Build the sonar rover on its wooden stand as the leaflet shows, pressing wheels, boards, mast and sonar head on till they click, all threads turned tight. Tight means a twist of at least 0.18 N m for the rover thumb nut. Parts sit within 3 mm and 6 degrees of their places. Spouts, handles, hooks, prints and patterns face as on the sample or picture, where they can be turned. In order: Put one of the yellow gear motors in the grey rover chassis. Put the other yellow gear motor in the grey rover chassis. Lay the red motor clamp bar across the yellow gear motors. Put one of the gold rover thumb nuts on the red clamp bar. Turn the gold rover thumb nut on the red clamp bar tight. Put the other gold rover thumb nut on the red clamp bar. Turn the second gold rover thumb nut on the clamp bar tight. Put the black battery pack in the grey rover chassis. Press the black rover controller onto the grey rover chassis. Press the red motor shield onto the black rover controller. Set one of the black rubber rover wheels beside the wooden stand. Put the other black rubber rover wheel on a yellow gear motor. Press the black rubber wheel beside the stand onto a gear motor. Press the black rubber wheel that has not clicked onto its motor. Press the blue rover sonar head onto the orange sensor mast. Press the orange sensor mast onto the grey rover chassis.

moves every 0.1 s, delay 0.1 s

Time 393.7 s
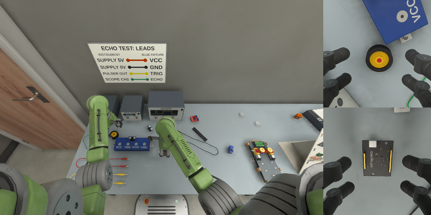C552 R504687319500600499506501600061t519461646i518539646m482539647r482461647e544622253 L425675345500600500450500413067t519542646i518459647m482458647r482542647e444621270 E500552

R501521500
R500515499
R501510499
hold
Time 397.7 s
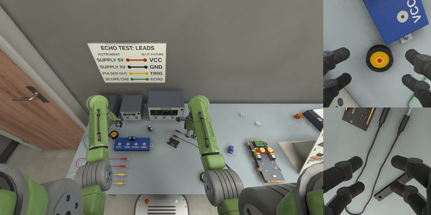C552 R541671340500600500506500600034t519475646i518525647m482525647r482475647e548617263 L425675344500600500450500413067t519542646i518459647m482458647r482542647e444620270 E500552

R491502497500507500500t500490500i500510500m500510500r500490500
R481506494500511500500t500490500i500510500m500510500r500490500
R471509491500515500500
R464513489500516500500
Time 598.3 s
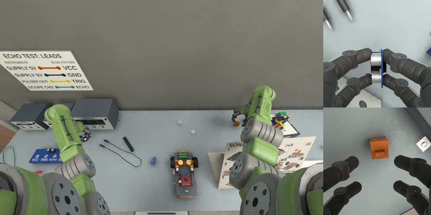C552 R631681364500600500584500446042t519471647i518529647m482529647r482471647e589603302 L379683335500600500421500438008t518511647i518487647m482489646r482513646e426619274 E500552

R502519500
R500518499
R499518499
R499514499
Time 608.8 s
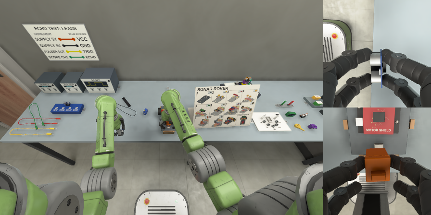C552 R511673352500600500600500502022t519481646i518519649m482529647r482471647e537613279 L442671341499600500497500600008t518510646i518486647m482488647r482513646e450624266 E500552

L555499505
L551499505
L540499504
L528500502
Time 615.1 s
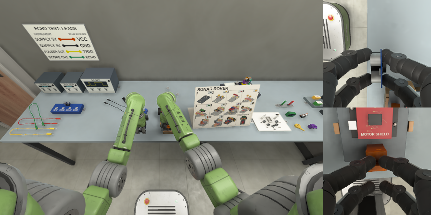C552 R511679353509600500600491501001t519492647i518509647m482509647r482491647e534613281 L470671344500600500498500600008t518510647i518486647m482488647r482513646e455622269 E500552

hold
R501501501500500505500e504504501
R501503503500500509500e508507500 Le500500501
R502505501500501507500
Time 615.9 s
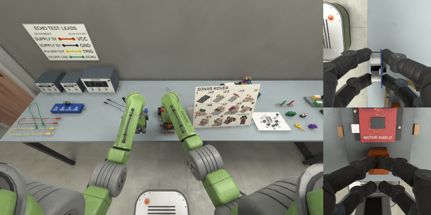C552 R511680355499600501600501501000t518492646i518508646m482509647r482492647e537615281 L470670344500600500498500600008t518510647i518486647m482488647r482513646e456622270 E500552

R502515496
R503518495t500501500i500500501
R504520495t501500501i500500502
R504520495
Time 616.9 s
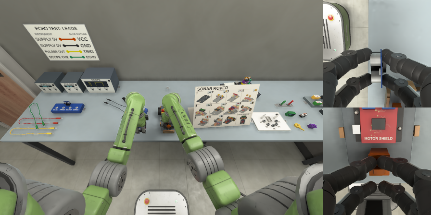C552 R511680356499600504600501501000t518492646i518508646m482509647r482492647e537616282 L470670345500600500498500600008t518510647i518486647m482488647r482513646e456622271 E500552

hold
hold
R503515497
R502508498 L502500502
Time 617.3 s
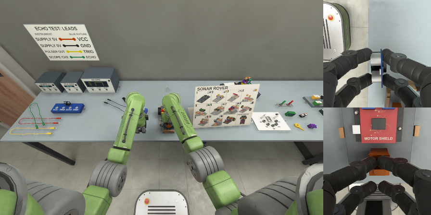C552 R511680356499600504600501501000t518492646i518508646m482509647r482492647e537616282 L470670345500600500498500600008t518511647i518487647m482489647r482513646e456622271 E500552

R501498500 L509498503
R502490501 L520495503
R509484499i500501500 L533491504500501500500
R519483495t500500499i500500499 L544488505500502499500
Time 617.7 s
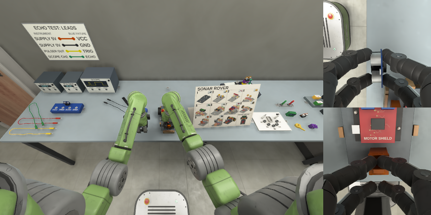C552 R512677354500600500600500501000t519492647i518508648m482509647r482492647e537613280 L475669344500600499498501600008t518511647i518487647m482489647r482513646e458620271 E500552

R534487490 L550489507499502499500
R544492489 L551492510499502500500
R552498491 L549496514500502500500
R555503495 L546499516500503499500
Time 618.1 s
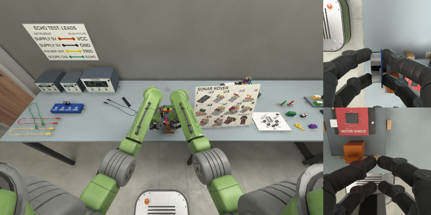C552 R523673352499600500600501501000t519492646i518508647m482509647r482492647e541613277 L492665348500600498501502600008t518511647i518487647m482489647r482513646e464616278 E500552

R553506499 L539503515
R548506501500500499500 L530507512500502499500
R538505502 L518511508500502499500
R526503501 L508513504
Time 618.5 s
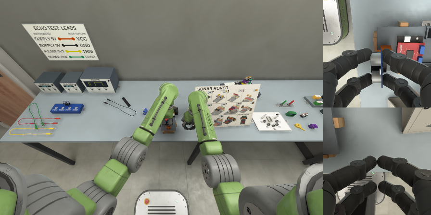C552 R547675351499600500600501500000t519492646i518508647m482509647r482492647e549615274 L509667354500600497504503600008t518511647i518487647m482489647r482513646e474612288 E500552

R513501500 L502512501500501499500
L499509499
L498505499
hold
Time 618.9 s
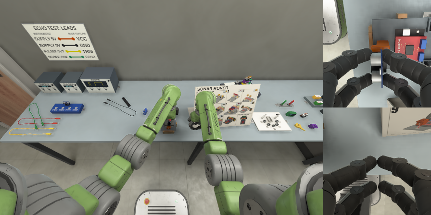C552 R552676352500600500600500500000t519492646i518508647m482509647r482492647e550615274 L511672355501600497506503600008t518511647i518487647m482489647r482513646e474613289 E500552

R499500499
hold
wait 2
R499499499
R498499499 L498500498
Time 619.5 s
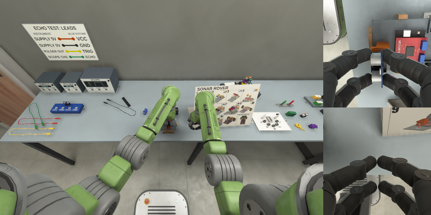C552 R552676352500600500600500500000t519492646i518508647m482509647r482492647e550615275 L511672355501600497506503600008t518511647i518487647m482489647r482513646e474613289 E500552

hold
hold
hold
L501501499501500501500
L501503499502500502500
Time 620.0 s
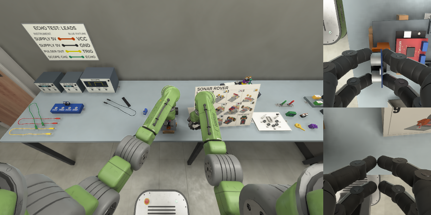C552 R552676352500600500600500501000t519492646i518508647m482509647r482492647e550615275 L510672355501600497506503600008t518511647i518487647m482489647r482513646e474614289 E500552

L501503498r500485493
L500503498
L499503499
L499503499
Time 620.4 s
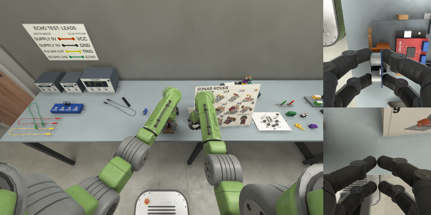C552 R552676352500600500600500500000t519492646i518508647m482509647r482492647e550615275 L511674355499600498506502600008t518511647i518487647m482489647r482513646e474614288 E500552

L499503499
L499504499
L499506499
L499507499
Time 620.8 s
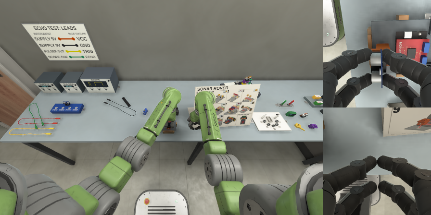C552 R552676352500600500600500500000t519492646i518508647m482509647r482492647e550615275 L511674355499600499506501600008t518511647i518487647m482488647r482513646e475615288 E500552

hold
L499505499
hold
hold
L499507498t500480489i500530483m500527485r500475487
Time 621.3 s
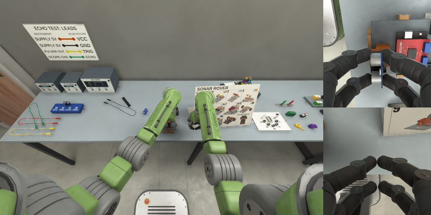C552 R552676352500600500600500500000t519492646i518508647m482509647r482492647e550615275 L511675356499600499506501600008t518511647i518487647m482488647r482513646e475615289 E500552

L498510498t500470481i500542470m500540472r500462475
L498512497t500468479i500545467m500542469r500459472
L498514497m500542470
L497513496i500545468
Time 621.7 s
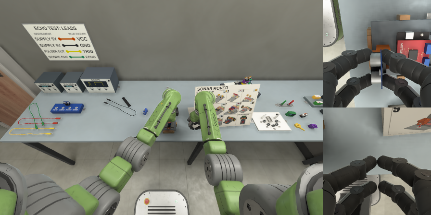C552 R552676352500600500600500500000t519492646i518508647m482509647r482492647e550615275 L511677356499600499506501600006t518509646i518487646m482489646r482512645e475616289 E500552

L497516496m500542469r500459471
L497519496
L497521495
hold
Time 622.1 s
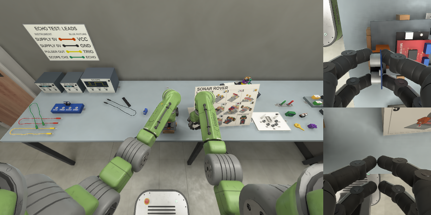C552 R552676353500600500600500500000t519492646i518508647m482509647r482492647e550615277 L511677357500600501506499600006t518509645i518487646m482489645r482511645e475616290 E500552

L497521495
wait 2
L497515496
L498509497
L498505498
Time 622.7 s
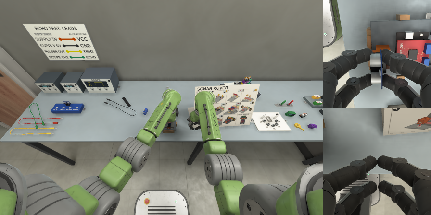C552 R552676353500600500600500500000t519492646i518508647m482509647r482492647e550615276 L511677356499600500506500600006t518509645i518487646m482489645r482512645e475616289 E500552

L499502499
L499501499
hold
hold
hold
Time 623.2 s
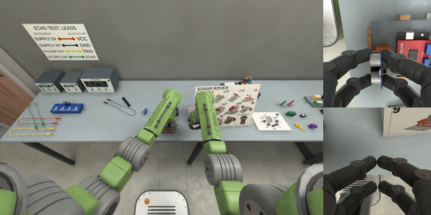C552 R552676352500600500600500500000t519492646i518508647m482509647r482492647e550615275 L511676355499600499506501600007t518510646i518487646m482489646r482512645e475615288 E500552

Lt500483492i500525488m500524488r500477489
Lt500499500i500501500m500501500r500499500
Lt500501500i500499500m500499500r500501500
Lt500501500i500499500m500499500r500501500
Lt500502499i500499499m500499499r500501499
Li500499500m500499500r500502500
Lt500509500i500493500m500492500r500509501
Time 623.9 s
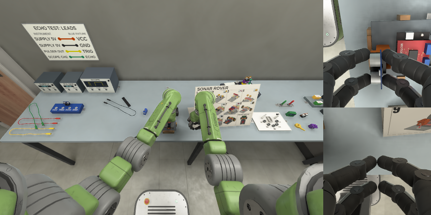C552 R552676352500600500600500500000t519492646i518508647m482509647r482492647e550615275 L511677355499600498506502600013t518513646i518484646m482486646r482514645e475615288 E500552

Li500493500r500511501
Li500495500r500508501
Lr500502500
Lt500501500r500499500
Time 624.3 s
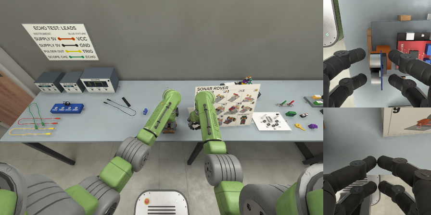C552 R552676352500600500600500500000t519492646i518508647m482509647r482492647e550615275 L511677355499600498506502600027t518521646i518478647m482478646r482524646e475616288 E500552

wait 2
L499493499t500507500i500494500m500494500r500505500
L499486499t500508500i500492500m500492500r500507500
Re500499501 L499480499e501496502
L499476498
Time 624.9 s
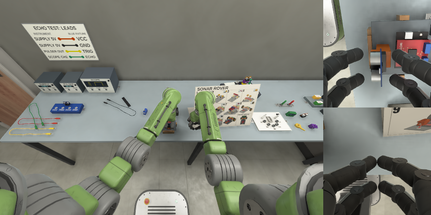C552 R552676352500600500600500500000t519492646i518508647m482509647r482492647e550615274 L511673355499600499505501600040t518528646i518472647m482473646r482527646e474614288 E500552

L496471494
L491468489
L482468480
L476469472
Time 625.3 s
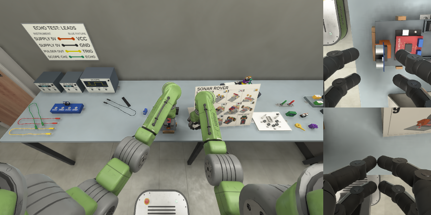C552 R552676352500600500600500500000t519492646i518508647m482509647r482492647e549614274 L509662352499600499506501600044t518529646i518470647m482470646r482529646e472611284 E500552

L473471468
L474474470
L479480476
L485486483
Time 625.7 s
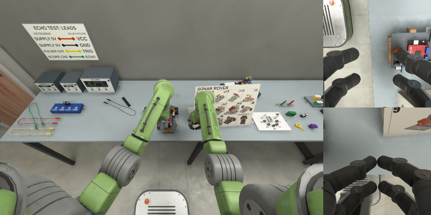C552 R552675352500600500600500500000t519492646i518508647m482509647r482492647e550614275 L499650341500600500506500600044t518529646i518470647m482470646r482529646e465608274 E500552

L492493491
hold
hold
hold
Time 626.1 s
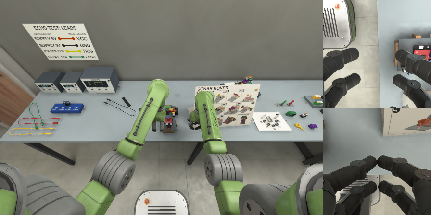C552 R552676352500600500600500500000t519492646i518508647m482509647r482492647e550614275 L496648338499600499506501600044t518529646i518470647m482470646r482529646e464607272 E500552

hold
hold
R500495495t500494500i500506500m500505500r500494500
R500491491t500488500i500511500m500511500r500489500
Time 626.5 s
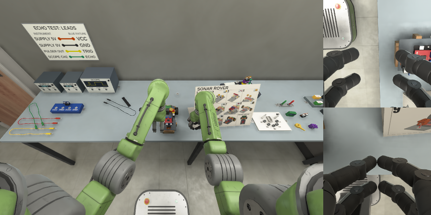C552 R552675352500600500600500501002t519491646i518509647m482509647r482491647e550614274 L496648338499600498506502600044t518529646i518470647m482470646r482529646e464607272 E500552

R499487487t500484500i500516500m500516500r500484500 L500499499
R499487486t500483500i500517500m500517500r500483500
R499489488
R499492492m500507500
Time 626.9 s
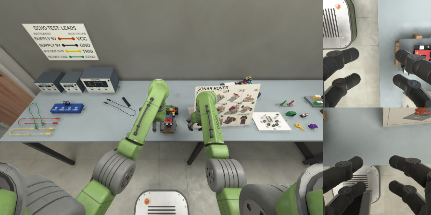C552 R551671347500600500600500501036t519473646i518525647m482525647r482475647e550613270 L496648338499600498506502600044t518529646i518470647m482470646r482529646e464606272 E500552

R499496495
hold
hold
hold
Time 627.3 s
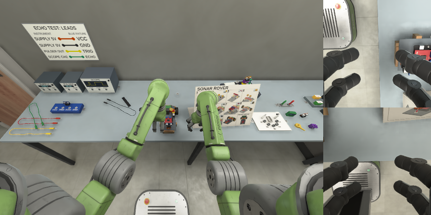C552 R551669346500600500600500500044t519470646i518530647m482530647r482470647e550612269 L496648338499600498506502600044t518529646i518470647m482470646r482529646e464607272 E500552

R500499499
hold
hold
hold
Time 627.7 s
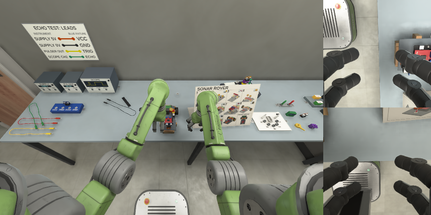C552 R551669346500600500600500500044t519470646i518530647m482530647r482470647e550612269 L496647338499600499506502600044t518529646i518470647m482470646r482529646e464607272 E500552

hold
hold
hold
hold
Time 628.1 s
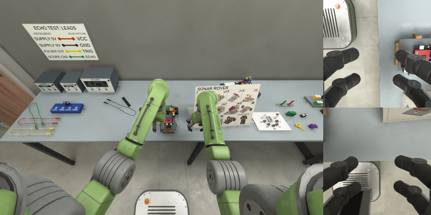C552 R551669346500600500600500500044t519470646i518530647m482530647r482470647e550612269 L496648338499600498506502600044t518529646i518470647m482470646r482529646e464607272 E500552

done
